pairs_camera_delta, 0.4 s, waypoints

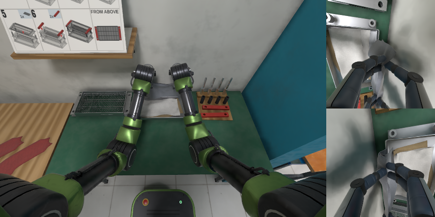R 77 -154 877, 1 32 95, 0 95 -32, 0, tips 0 5 142, 12 20 146, -12 21 146. L -79 -145 860, 0 31 95, 0 -95 31, 0, tips 0 16 143, 12 4 144, -12 -2 142. Base. Head 0 55. Camera 1573, 0 -57 -82

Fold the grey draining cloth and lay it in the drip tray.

R: position x=+0 y=-1 z=+2 rotation rx=+0.4 ry=+0.0 rz=+0.0 thumb thumb_x=+0 thumb_y=+15 thumb_z=-9 index index_x=+0 index_y=-16 index_z=-6 middle middle_x=+0 middle_y=-13 middle_z=-5 | L: position x=+0 y=+0 z=+1 rotation rx=+0.5 ry=+0.1 rz=-0.1 thumb thumb_x=+0 thumb_y=-16 thumb_z=-7 index index_x=+0 index_y=+13 index_z=-6 middle middle_x=+0 middle_y=+6 middle_z=-3 | base forward=+0 left=+0 turn_left=+0.0
